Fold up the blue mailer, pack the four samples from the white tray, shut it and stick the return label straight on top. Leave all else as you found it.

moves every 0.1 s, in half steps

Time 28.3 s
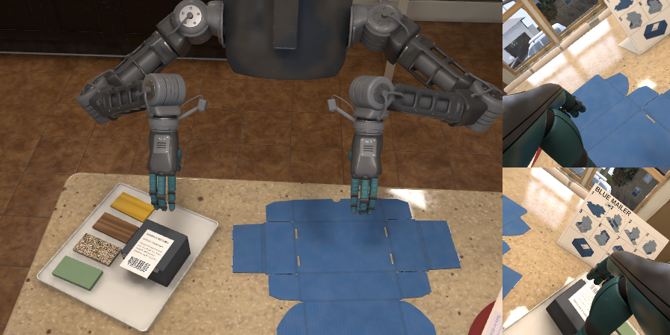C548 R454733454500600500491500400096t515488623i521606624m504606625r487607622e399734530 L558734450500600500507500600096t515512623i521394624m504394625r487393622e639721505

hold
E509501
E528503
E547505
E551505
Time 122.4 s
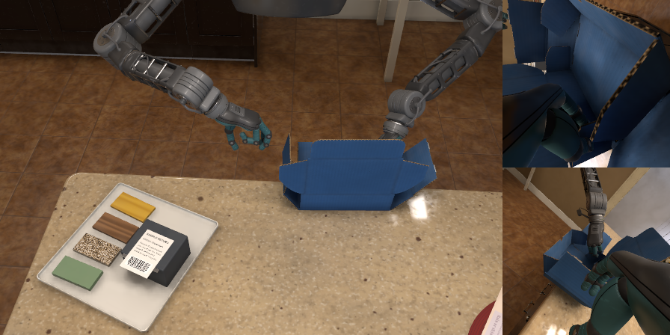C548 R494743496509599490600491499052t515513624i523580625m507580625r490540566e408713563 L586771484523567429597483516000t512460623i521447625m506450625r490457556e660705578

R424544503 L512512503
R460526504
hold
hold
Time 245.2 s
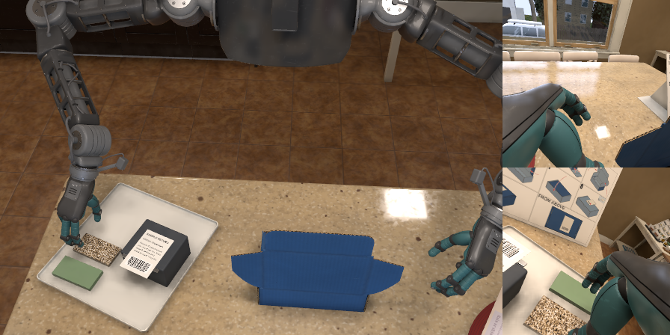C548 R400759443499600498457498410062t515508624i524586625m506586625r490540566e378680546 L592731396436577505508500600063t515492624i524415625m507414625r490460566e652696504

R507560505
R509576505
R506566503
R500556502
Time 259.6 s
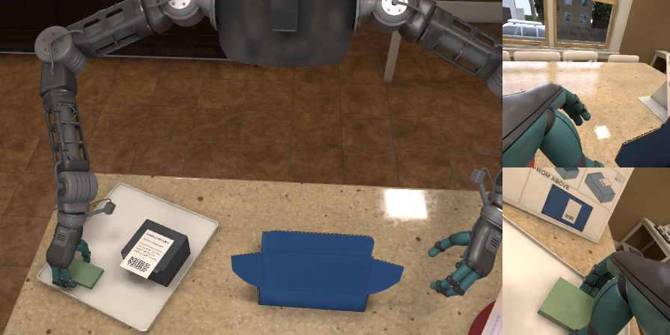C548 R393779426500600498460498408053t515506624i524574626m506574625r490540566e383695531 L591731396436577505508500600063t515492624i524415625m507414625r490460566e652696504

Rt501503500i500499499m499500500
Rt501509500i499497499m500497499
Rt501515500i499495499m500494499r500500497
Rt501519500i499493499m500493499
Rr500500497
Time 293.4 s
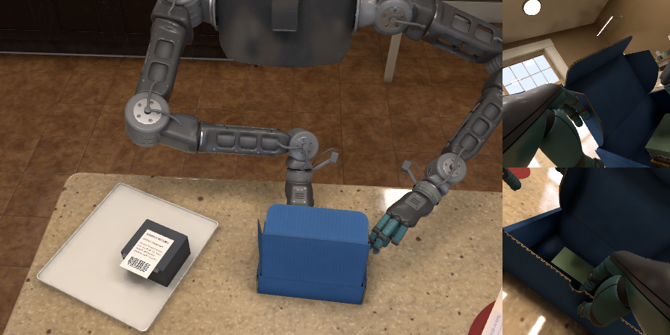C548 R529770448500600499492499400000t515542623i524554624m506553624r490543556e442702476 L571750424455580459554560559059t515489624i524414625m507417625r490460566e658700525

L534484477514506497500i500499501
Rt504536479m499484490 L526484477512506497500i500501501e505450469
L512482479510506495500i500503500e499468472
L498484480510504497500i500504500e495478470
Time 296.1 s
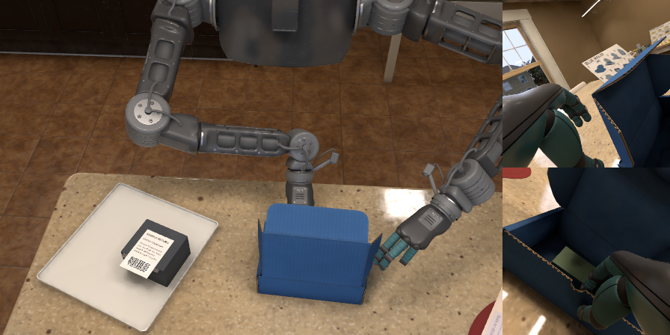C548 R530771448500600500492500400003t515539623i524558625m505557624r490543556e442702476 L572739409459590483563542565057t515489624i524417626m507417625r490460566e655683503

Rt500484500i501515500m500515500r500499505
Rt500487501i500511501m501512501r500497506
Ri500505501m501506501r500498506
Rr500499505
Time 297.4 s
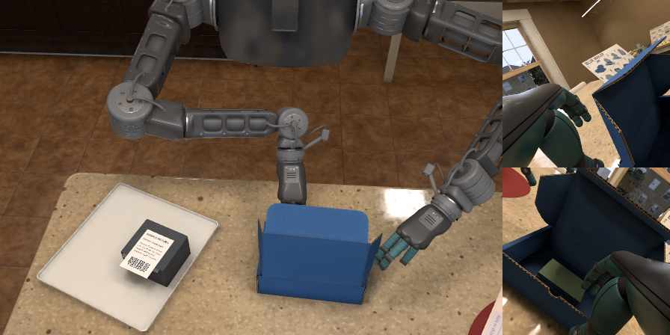C548 R523754451503600496497497400056t514511624i524582625m506583625r490540566e434695475 L572739409459590483563542565057t515489624i524417626m507417625r490460566e655683503

R411460518487480491500
R403474513485476489500e368464567
R400478503483474490500
R406482487483472488500
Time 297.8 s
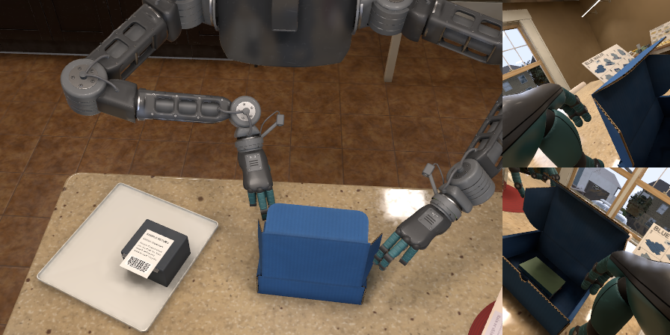C548 R505748452511598486514485402057t514511624i524582625m506583625r490540566e409688487 L572739409459589483563542565057t515489624i524417626m507417625r490460566e655683503

R413482474483472488500
R422482463483472488500
R432478456483474488500
R446480441483474488500e458472562
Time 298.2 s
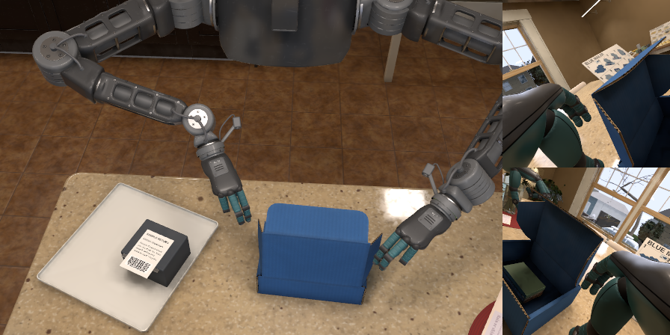C548 R490744444523595478530472409057t514511624i524582625m506583625r490540566e390683508 L572739409459589483563542565057t515489624i524417626m507417625r490460566e655683503

R461480425483474488500
R486482411485476489500
R509482405487482491500
R531482407489486493500
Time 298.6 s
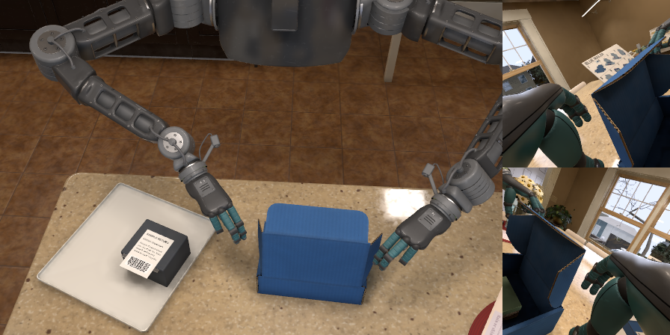C548 R489740426533591473541461418057t514511624i524583625m506583625r490540566e390680508 L572739409459590483563542565057t515489624i524417626m507417625r490460566e655683503

R538484414493490495500
R527490445496494496500
R512496479
hold
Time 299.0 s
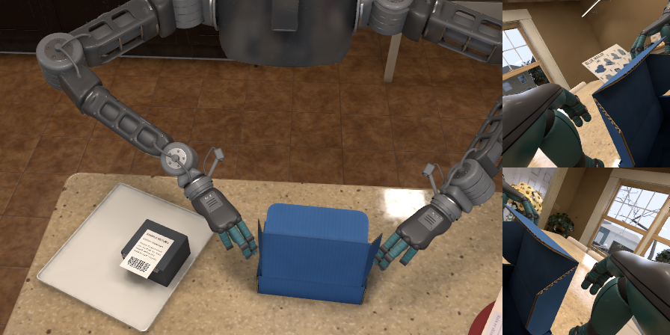C548 R494738417535589473544458420057t514511624i524583625m506583625r490540566e395679500 L572739409459590483563542565057t515489624i524417626m507417625r490460566e655683503

hold
hold
R530500499e516498480 L472498503e495504490
R558498501e531502463 L443498509
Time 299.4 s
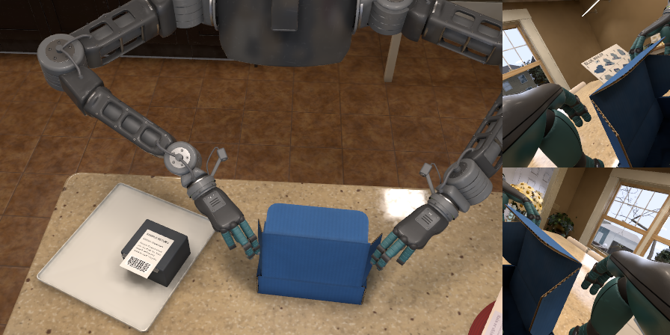C548 R497738417536589472544458420057t514511624i524583625m506583625r490540566e396680499 L568739409459590483563541565057t515489624i524417626m507417625r490460566e655683503

R573498505e534512461 L431498516
R559500511e526518473 L444500523
R547504526e515520487 L461504538
R532504537t501500500 L478506544
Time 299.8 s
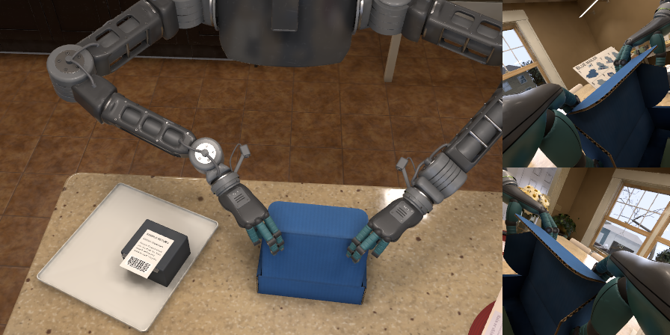C548 R508738420535589472543458420057t514510624i524583625m506583625r490540566e402682493 L558740414459590483563542565058t514490624i524417626m507417625r490460566e653681499

R517504529 L493504533
R507504513 L498502516
Rt502501500 L498500502
R500500500
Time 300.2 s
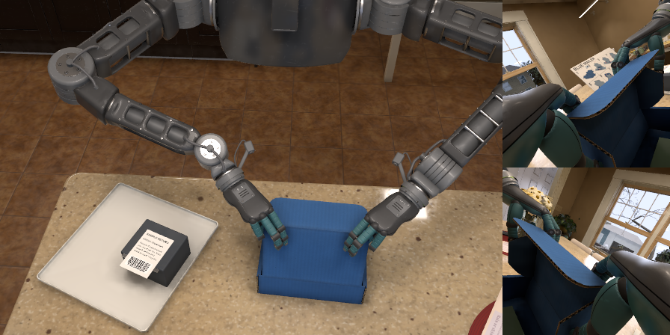C548 R510739423535589472543458420058t514510624i524583625m506583625r490540566e402684493 L558740417459590483563542565058t514490624i524417626m507417625r490460566e654680500

Lt502498501
Rt502501500
R501502506 L501502506
R504506518 L502506518t501499500
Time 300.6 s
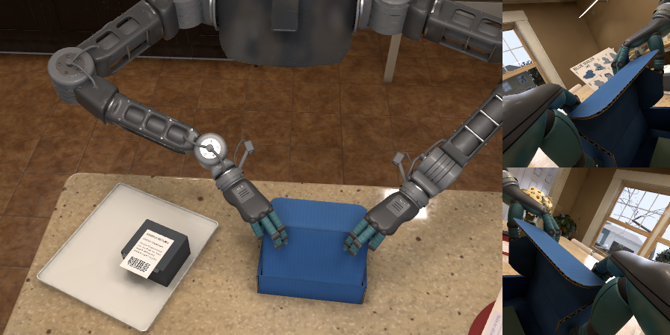C548 R510739423535589472543458420057t515510624i524583625m506583625r490540566e402684493 L558740418459590483563542565058t515489625i524417626m507417625r490460566e654680501

R505510530t501501500 L503510530t501494499i500503500m500503500r500500499e507474507
R503514536500498500500e496508504 L505514536t501489499i499506500m499506500r500500497e502450500
R503516536e493514511 L507516535t501486498i499508499m499507499
R502520538t501501500 L512522537t501495500i500505500m500502500r500500497
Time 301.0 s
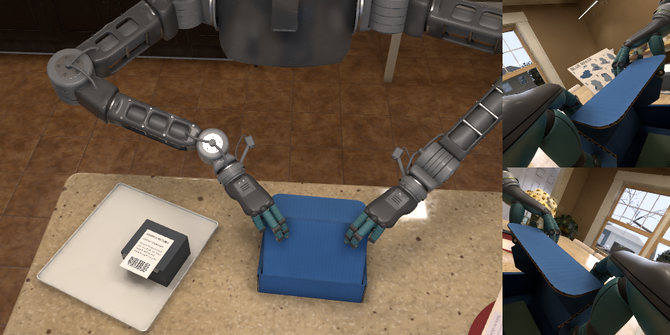C548 R510742430536589472544458421058t515511624i524584625m506583625r490540566e400686495 L559743424459589482563542565045t514481624i523419625m506423624r490460563e655673502

R500528542 L514530543t501497500i500507500m500503500r500500497
R498532544 L516534545t501500501
R496536543i500498500 L516536543t501501500m500501500r500500497
R495532537t500501500 L515536535t501501500i500505500r500499498
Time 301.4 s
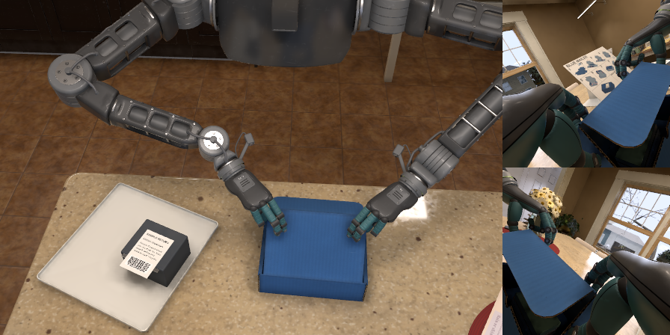C548 R510748438536589472544458421057t516511624i524584625m506583625r490540566e398692499 L562749433459589482563542565044t514482624i524421626m506425624r490459560e658675507

R498520522t499500500 L508524521t501502500r500499500
R499508508 Li500503500m500499501r500500502
Lr500500503
Li500503499
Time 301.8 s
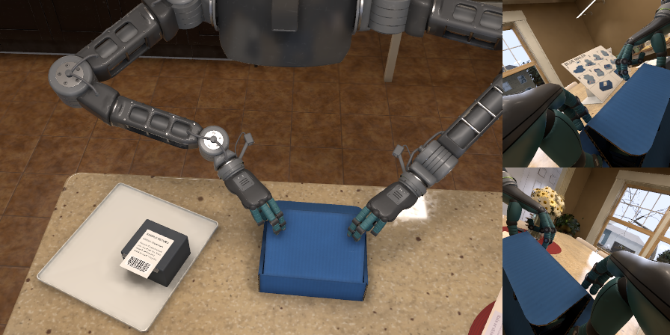C548 R510750440536589472544458421057t515511624i524583625m506583625r490540566e398695501 L562751434459589483563542565046t515483624i524420626m506423625r490459562e658676508

Rt500498500i500502500m500502500 Lr500500502
R496488500506510503500t500489500i500512500m500511500 Lt500501500
R490474503513522509500i500512500 Lr500501502
R489470513517528512500i500507500
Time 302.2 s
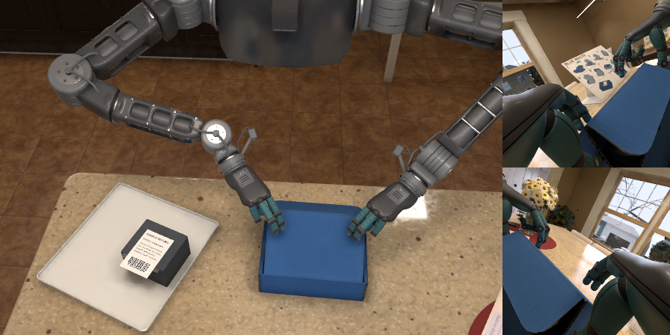C548 R508747441530592474538464415076t515502624i524594626m506593625r490540566e398693500 L562751434459589483563542565047t515484624i524421625m506423625r490460564e658676508

R490480525517530514500
R495488533519530512500 Lt500505500i500496500m500494500r500500502
R499488530519532512500e529490465 L502500502
R502490522519532514500 Li499496500
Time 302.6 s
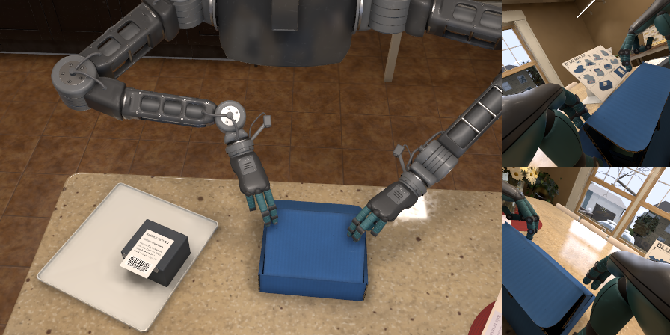C548 R506744447517597481520478405079t515500624i524594626m506594625r490540566e402690495 L563751434459589483563542566055t515488624i524417625m506418625r490460566e658676508

R509490511517532514500 Lt500502500i499498500
R518494504517532514500 Lm500499500
R530494499517532512500 Le492478483
R548500494517526510500
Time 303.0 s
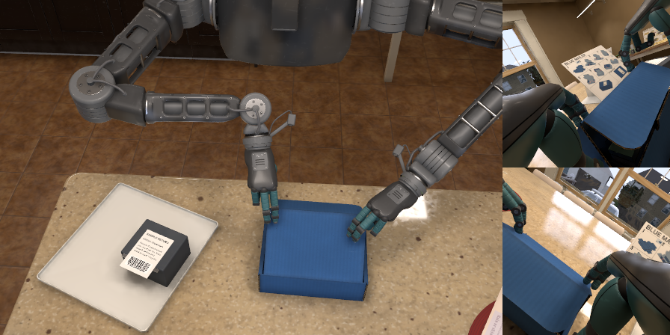C548 R510743448506599491500491400079t515500624i524594626m506594625r490540566e414691484 L563751435459589483563542566058t515489624i523415625m506417625r490460566e658674508

R567504488513520509500e597508445 Li501501501
R579510487509514507500e602508450 Li501502501
R579512487507512505500e599510461
R565516482504508504500 Li500503500
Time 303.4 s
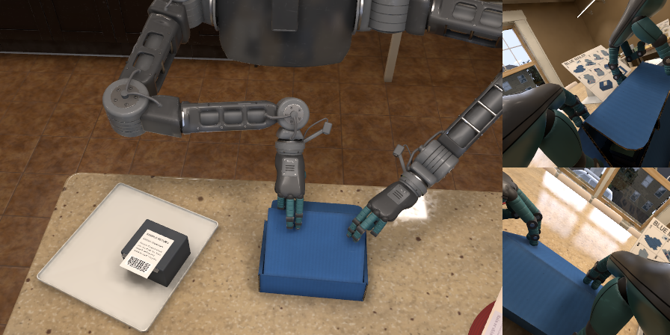C548 R525745445500600497490497401079t515500624i524594626m506594625r490540566e433692475 L563751434459589483563542566058t515489624i524416626m506417625r490460566e658673507

R546522480
R527520485 Li500502499
hold
R502506500i500499499m500499500
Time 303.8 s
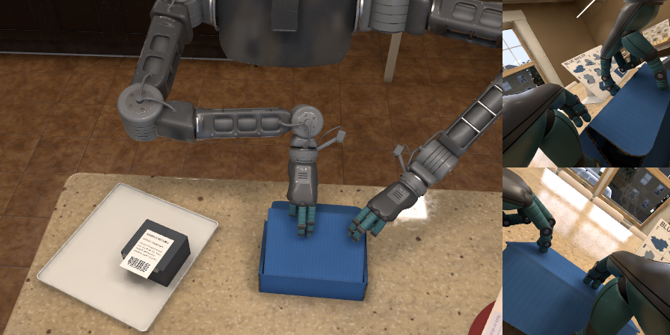C548 R530748443500600497489497401079t515500624i524594626m506594625r490540566e441694473 L563751434459590483563542566057t515489624i524418625m506417625r490460566e658673507

Li500499500
hold
Ri500499500
R500502502500500500500t500509500i500497500 Lt500492500i500509500m500508500e502506502
R500502502496500500500t500507501i500494501m500497501 L504496498498500498500t500488500i500512500m500512500
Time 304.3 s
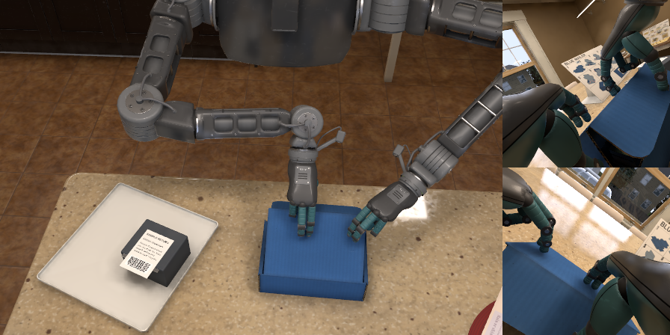C548 R530748443500600497489497401077t515502624i524593625m506594625r490540566e441695473 L563751434459589483563542565054t515488625i524419625m506419625r490460566e658673507

R500504502492500501500t500507501i500493501m500496500r500500499 L514488499496504496500t500489500i500512500m500512500
R498504500490500501500t500505500i500492501m500493500r500501498e500496502 L520484500494506497500t500489500i500511500m500511500e514536545
R498506502490500501500t500505500 L520486500494506497500t500495500i500505500m500505500e514532541
R498504502490500501500t500505500 L518486500494506499500t500496500i500504500m500504500e509518531
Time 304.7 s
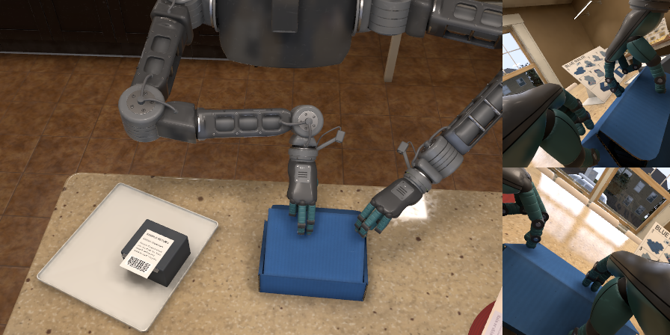C548 R530748443499600490489490401065t515508625i524587626m506588625r490541564e441694473 L565748434461590481566542563026t515474625i524434625m506433626r490460566e660677513

R500510502490500501500t500506500i500495500m500497500r500500499 L520490498494506497500t500498499m500502499e508510525
R500510502484500501500 L529478491489508489500t501490498i499505499m500506498r500500498e508496523
R500510500474500504500i500495500m500497500 L546472480482510482500t500497499i500501499m500502499r499500500e507494529
R500512500472500505500t501506500i499494500m500497500 L538476478490508479500t501492498i500504499m500504499r500500498e505492512
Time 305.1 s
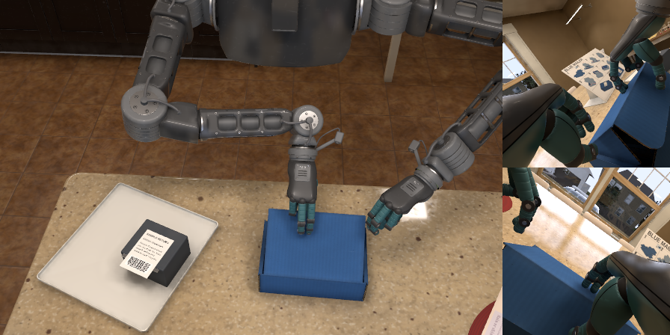C548 R530750442498598479489479403060t515510625i524585625m506586625r490541563e443695473 L572744432466591476572542555015t515468623i523437625m506438624r490460565e661678518

R500512498474500502500m500497500 L520490482504502480500t500503501i501498501m500498501r500500501
R498510496476500502500t501506500i500494500m500497500 L502496480514496479500i500498501
R498508498478500502500m500497500 L498502482514492481500m500497501
R500510500482500502500t500506499i500495499m500497499 L497502486513492485500
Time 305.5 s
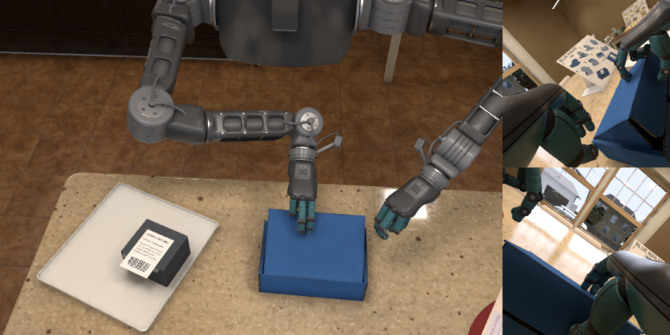C548 R530751442496593463490463408052t515514625i524580626m506582625r490541563e445696473 L575743429479596481576528558019t515470624i524436625m506436625r490460566e660676514

R500512500484500501500t500506499i500495499m500497499 L495504492513494489500
R500510500484500503500t500506499i500495500m500497500r500500499 L495502494509496491500e493508485
R498508500488500503500i500495500m500497500 L500500496505496493500e496520496
R498506500494500501500t501505500i499495500m500497500r500500498 Le501524506
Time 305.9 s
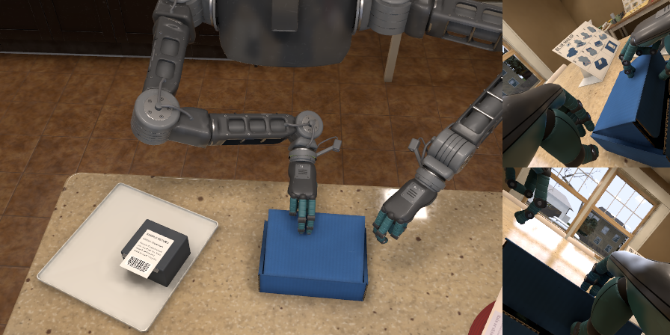C548 R530753442495589454491454412046t515517624i524578625m506579625r490541562e447698473 L575744427486598487576519563020t515470624i524436625m506435625r490460566e659678511

Rt501506500i499494500r500501497 L500500500
R500502498t501504500i500495500 Le498520504
Rt500502500i500496500m500500501
Ri500497500 Le501522508
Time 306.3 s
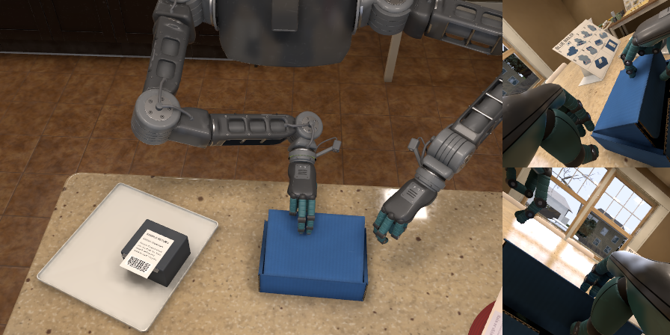C548 R530753442495588453491453412046t515517624i524577626m506578625r490542559e447698473 L575744428487598487576518563020t515470624i524436625m506435625r490460566e659682512

Rt500501500r500499501
Ri500498500m500501500r500499502 Le499524506
Rt501501500r500499503 Le499522506
Rt501501500 Le499526508
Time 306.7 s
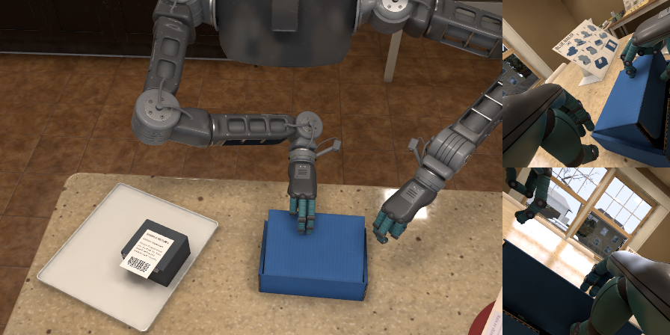C548 R530753442495588453490453412047t515516625i524577626m506579625r490541561e447698473 L574744428487598487576518563020t515470624i524436625m506435625r490460566e659686513

Rr500500502 Le499520506
Rt500501500 Le497526506
Rr500500501 Le497528508
Rr500500501 Le495530507
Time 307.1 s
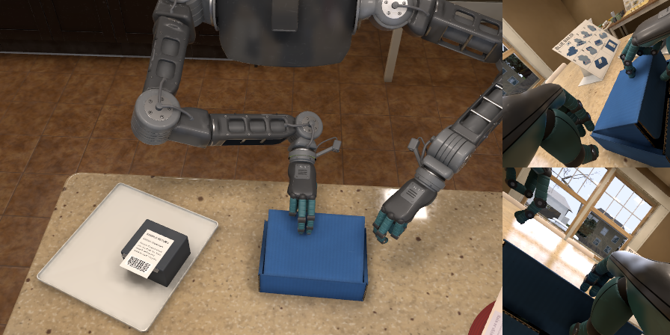C548 R530753442495588453490453412048t515515625i524577626m506579625r490541563e447698473 L574744428487598487576518563020t515470624i524436625m506435625r490460566e659691515

Ri500499500 Le495532509
Rt500501500r500500501 Le493538511
Le491540511
Le489544511
